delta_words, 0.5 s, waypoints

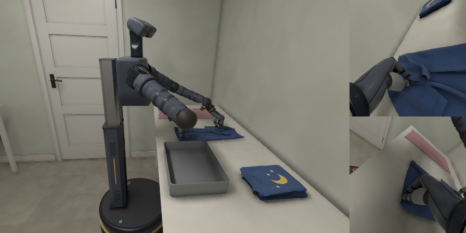R 61 568 1122, -5 100 0, -6 0 100, 0, tips 15 42 126, 16 55 127, 6 45 63, -11 43 56, -22 42 50. L 356 558 1279, 12 99 -9, -79 14 60, 0, tips 15 -38 125, 17 -51 126, 7 -45 63, -10 -43 56, -22 -42 51. Base. Camera 592, 1 35 94, 100 -4 0

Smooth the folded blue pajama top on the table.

R right 1 down 3 near 2t503524490i505475489m500499502r500499502l501500500 L down 5 near 4 tipleft 1t503477490i504520490m500501502r500501502l500501501 B500500500
